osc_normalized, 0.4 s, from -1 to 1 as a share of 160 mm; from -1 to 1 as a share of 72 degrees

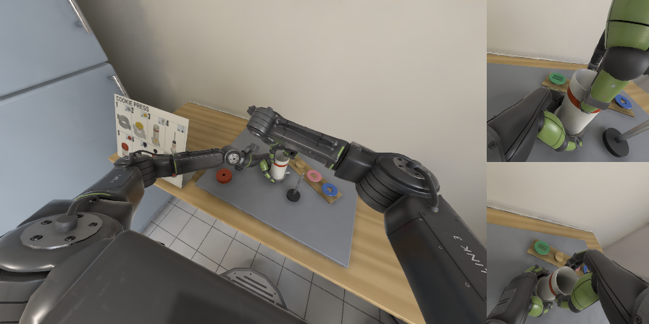R 525 61 143, 2 0 -100, 71 -71 1, 52, tips 15 14 124, 24 82 126, 7 81 125, -10 43 56, -22 42 51. L 528 63 37, -13 -77 -62, -99 11 6, 67, tips 16 -6 125, 24 -85 125, 7 -91 125, -10 -42 56, -22 -42 51. Base. Camera 95 33 591, 60 25 -76, 39 -92 0

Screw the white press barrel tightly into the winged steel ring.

[0.006, 0.002, -0.002, -0.001, 0.002, 0.107, -0.19, -0.005, -0.145, 0.018, 0.008, 0.092, 0.005, 0.000, 0.078, 0.011, 0.000, 0.000, 0.000, 0.000, 0.000, 0.000, 0.000, 0.000, 0.000, 0.000, 0.000, 0.000, -0.10, 0.000, 0.000, 0.000, 0.000, 0.000, 0.000, 0.000, 0.000, 0.000, 0.000, 0.000, 0.000, 0.000, 0.000, 0.000, 0.000, 0.000, 0.000]
